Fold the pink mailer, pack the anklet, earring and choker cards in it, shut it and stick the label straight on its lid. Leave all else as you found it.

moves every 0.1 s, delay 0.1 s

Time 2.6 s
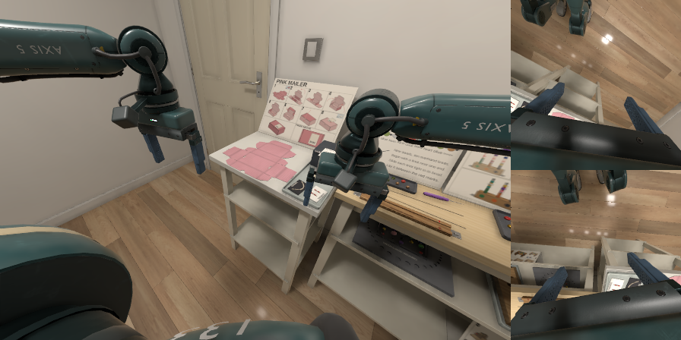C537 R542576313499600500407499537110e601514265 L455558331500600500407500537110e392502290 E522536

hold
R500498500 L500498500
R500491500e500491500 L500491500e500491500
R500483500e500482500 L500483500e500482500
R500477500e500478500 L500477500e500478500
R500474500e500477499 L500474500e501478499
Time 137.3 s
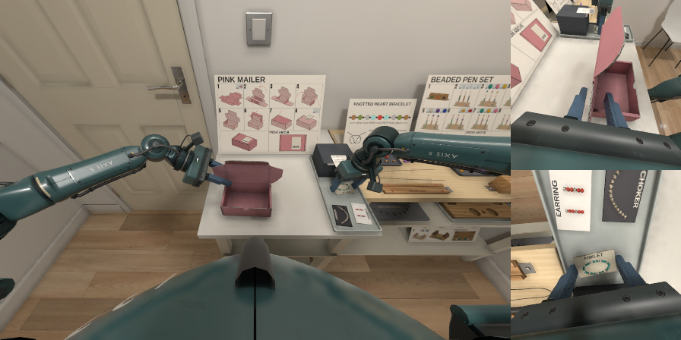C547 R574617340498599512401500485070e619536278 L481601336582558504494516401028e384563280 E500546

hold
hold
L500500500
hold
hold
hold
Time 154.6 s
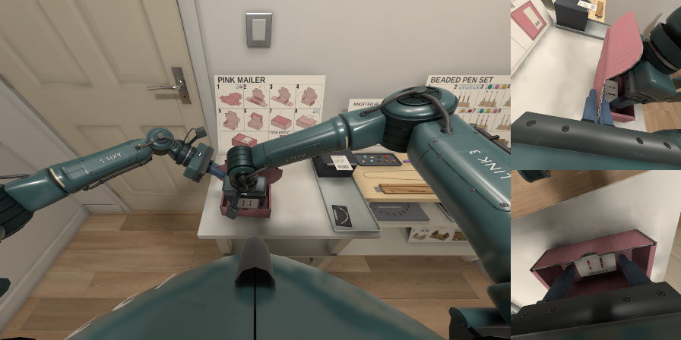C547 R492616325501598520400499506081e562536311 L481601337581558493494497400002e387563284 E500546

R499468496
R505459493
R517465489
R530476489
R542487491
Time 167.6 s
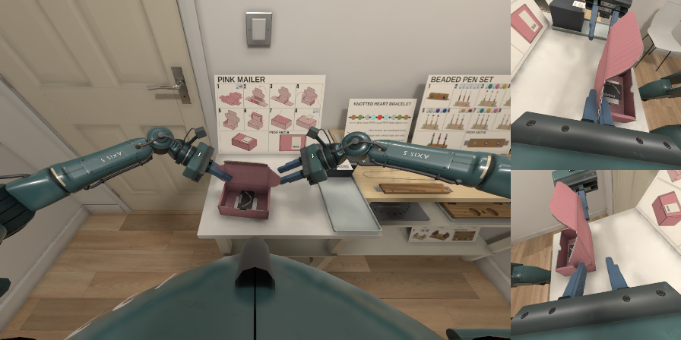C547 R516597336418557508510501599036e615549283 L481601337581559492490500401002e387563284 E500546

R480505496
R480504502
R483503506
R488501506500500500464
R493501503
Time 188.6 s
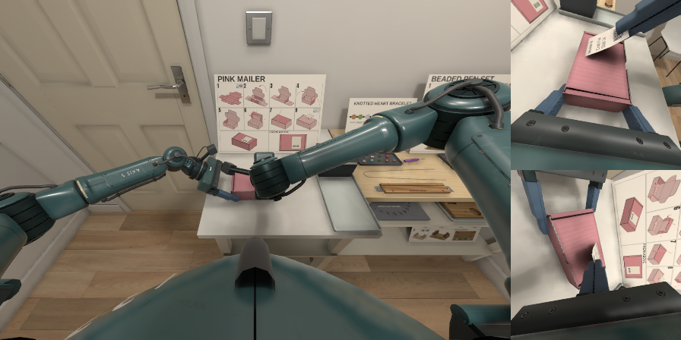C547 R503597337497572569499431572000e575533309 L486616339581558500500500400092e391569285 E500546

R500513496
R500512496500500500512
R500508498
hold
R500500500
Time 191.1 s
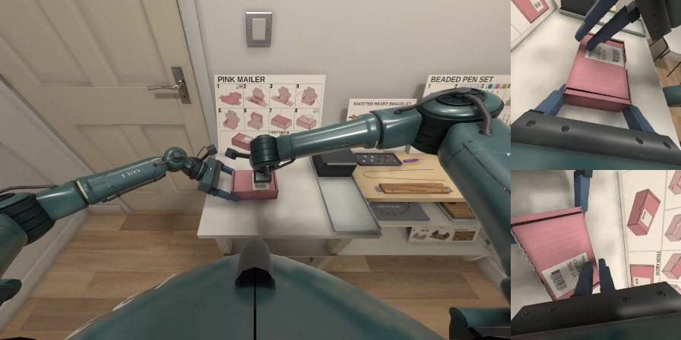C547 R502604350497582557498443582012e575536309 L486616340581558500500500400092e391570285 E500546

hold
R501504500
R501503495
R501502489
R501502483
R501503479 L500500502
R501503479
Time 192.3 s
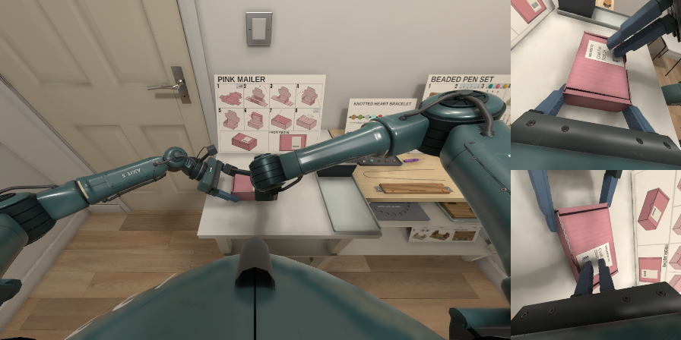C547 R503604336497581558498442581012e576536309 L486616339581558499498500400092e392570285 E500546

R500502498
hold
R501499499499500500538e500495500
R505485498499500501500
R511469498498500502500 L500500500500500500518
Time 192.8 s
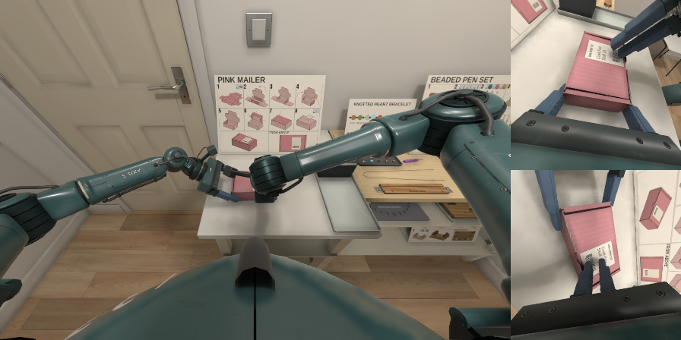C547 R503604335497582557498443582017e576536308 L486617339581558499499500400092e392570285 E500546

R524467496496500504500 L498499499500500500500
R534473494494500507500 L494497500
R539477493494500508500 L485489500
R537479494494500507500 L476480500
R522487496496500505500 L472477500
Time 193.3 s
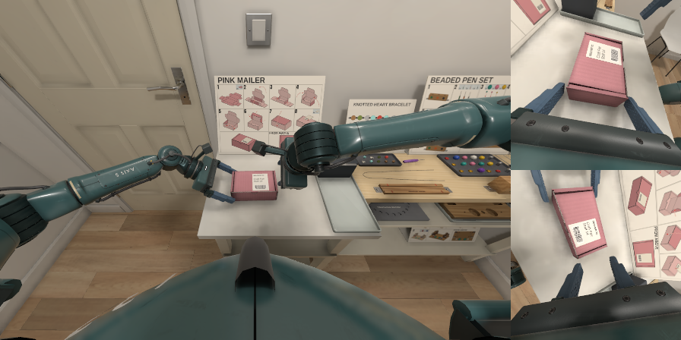C547 R519589332488586550504450587050e597529299 L481614339581558500500500400110e389569283 E500546

R507495499 L471477500
L471477500
L474478500
L484487499
hold
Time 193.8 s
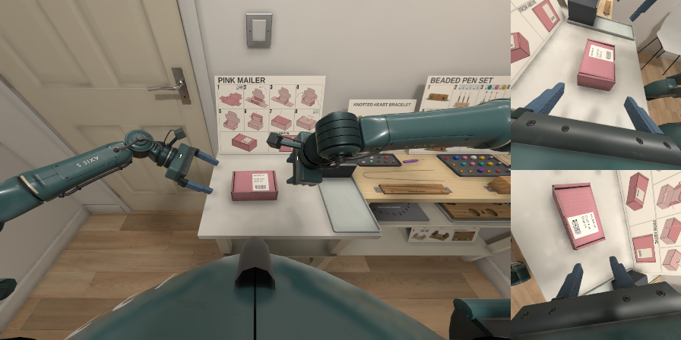C547 R523587331485586548506452588050e605528293 L466602340581559500500500400110e381562277 E500546

L500500500
hold
hold
hold
hold
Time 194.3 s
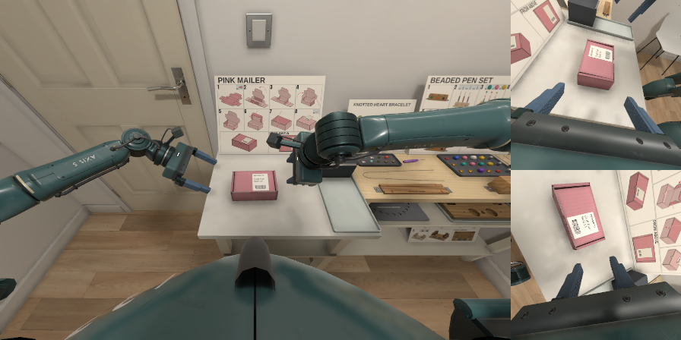C547 R523587331485586548506452588050e604528293 L466601339581559499499500400110e381561277 E500546

hold
hold
hold
hold
hold
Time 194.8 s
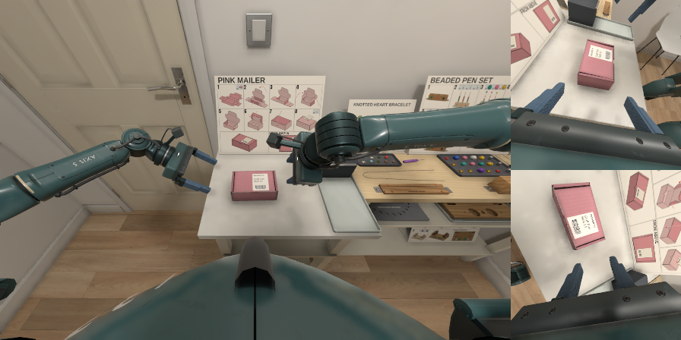C547 R523587331485586548506452588050e604528293 L466601339581559499499500400110e381561277 E500546

done
